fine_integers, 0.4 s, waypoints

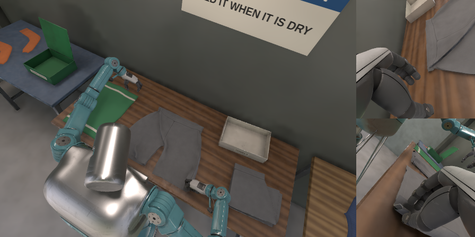R 300 -303 29, 3 34 -94, 7 94 34, 17, tips 15 31 125, 21 63 126, 4 63 125. L 631 309 203, 0 0 -100, -48 88 0, 50, tips 15 -14 124, 21 -79 126, 4 -79 125. Base. Camera -60 -299 1166, 54 20 -81, 47 -88 10
30030,-30291,2911,1199,30793,5342,1714,1497,3072,12461,2075,6303,12553,415,6269,12543,63065,30912,20261,-7726,30435,23,4990,1481,-1427,12424,2114,-7899,12551,380,-7936,12530,0,0,0

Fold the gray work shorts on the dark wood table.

30034,-30304,3713,1196,30796,5347,2549,1502,2674,12454,2082,6685,12547,415,6764,12542,63065,30913,20262,-7727,30435,24,4969,1491,-1405,12424,2111,-7881,12552,386,-7896,12525,-13,0,0
